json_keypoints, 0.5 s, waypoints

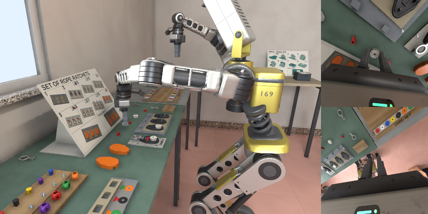R 391 -329 314, -1 0 -100, -27 -96 0, 15. L 529 137 38, 0 0 -100, -46 89 0, 27. Base. Camera 89 1001 425, 28 -91 -31, -96 -29 0
{"right": {"points": [391.6, -329.3, 433.6, 395.6, -312.3, 313.6, 386.4, -345.7, 313.5]}, "left": {"points": [529.3, 137.0, 158.3, 518.7, 157.8, 38.2, 540.2, 115.8, 38.3]}, "base": [0.0, 0.0, 0.000]}

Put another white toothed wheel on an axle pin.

{"right": {"points": [390.2, -329.6, 433.5, 394.7, -312.9, 313.5, 385.8, -346.3, 313.5]}, "left": {"points": [451.3, 79.6, 202.3, 447.1, 88.3, 82.3, 456.1, 70.3, 82.4]}}
